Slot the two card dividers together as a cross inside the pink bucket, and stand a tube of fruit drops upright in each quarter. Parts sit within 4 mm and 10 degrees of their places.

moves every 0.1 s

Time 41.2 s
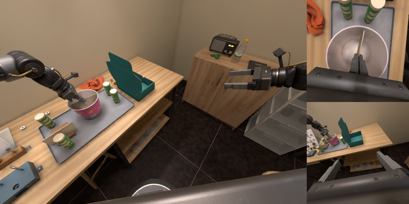C549 R582577352426544551559508580110e656566262 L399627364525595520563500422001e365543292

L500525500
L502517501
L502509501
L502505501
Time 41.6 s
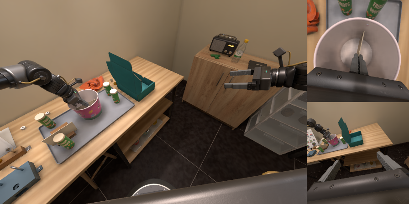C549 R582577352426544551559508580110e656566262 L399635364525595520563500422001e366547294

L502504501500500500521
hold
L501503501
hold
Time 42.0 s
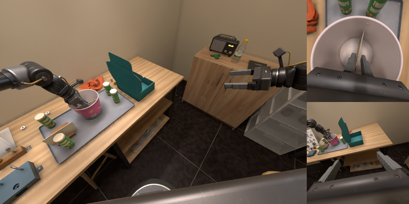C549 R582577352426544551559508580110e656566262 L400636365525595520563500422022e366548294

hold
hold
hold
hold
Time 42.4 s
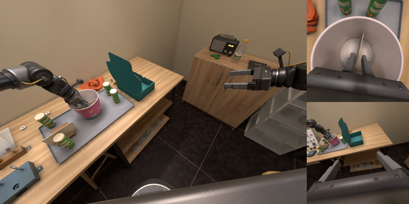C549 R582577352426544551559508580110e656566262 L400636365525595520563500422022e366548295

L500487500
L499473498
L495462490500499500500e489476486
L489460478500498500506e483476477
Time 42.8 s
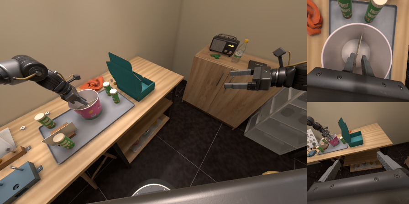C549 R582577352426544551559508580110e656567262 L399627363525595521563500422022e364543292

L482467465500497500500e475482465
L476479455499496500500e471491457
L473489450499496500500e470497451
L473495449499496500500e473501450
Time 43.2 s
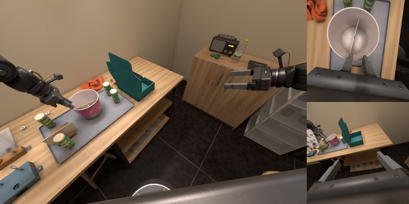C549 R582577352426544551559508580110e656567262 L390617347524595522567500426028e353538275

L474500448499495500500
L474502448499495500500
L474505449499495500500
L474506451500496501500
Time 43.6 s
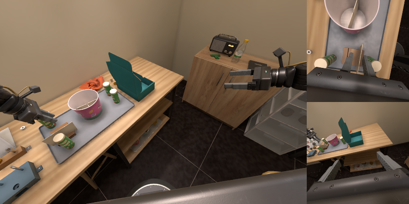C549 R582577352426544551559508580110e656567262 L379617325522595523572500431028e343542252

L477506457499496501500
L482505466499497500500
L491502481
hold
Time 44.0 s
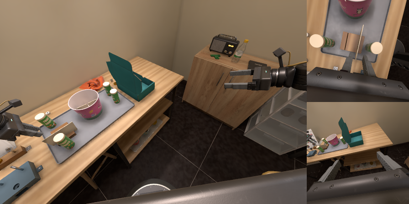C549 R582577353426544551559508580110e656567262 L371619311521595524575500434028e341547237

L500500500
hold
hold
L503512503
